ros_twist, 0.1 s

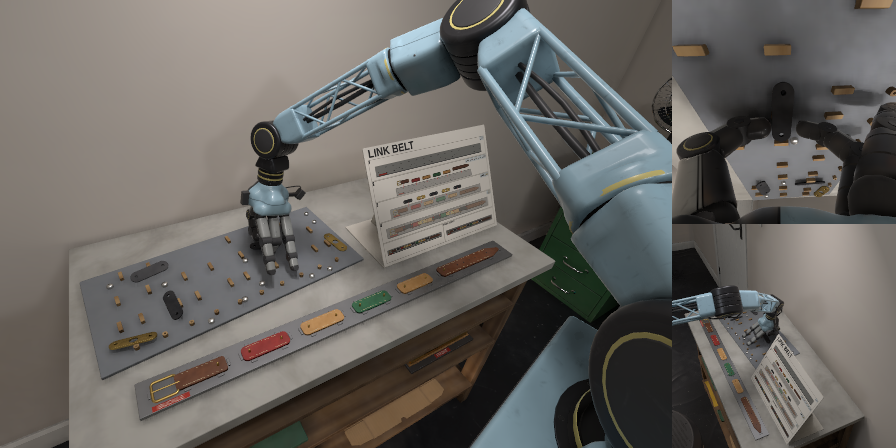R 802 -72 23, -3 22 -97, -98 17 7, 30, tips 0 -28 158, 30 122 159, 0 25 160, -30 125 157. Camera 161 298 633, 57 -57 -59, -67 -74 6

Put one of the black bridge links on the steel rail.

twist: {linear: {x: 0.000, y: 0.000, z: 0.000}, angular: {x: 0.00, y: 0.00, z: 0.00}}
gripper: {position: 0.028}
thumb: {thumb_x: 0.000, thumb_y: 0.027, thumb_z: -0.003}
index: {index_x: 0.000, index_y: -0.005, index_z: 0.014}
middle: {middle_x: 0.000, middle_y: -0.021, middle_z: 0.001}
ring: {ring_x: 0.000, ring_y: 0.000, ring_z: 0.000}
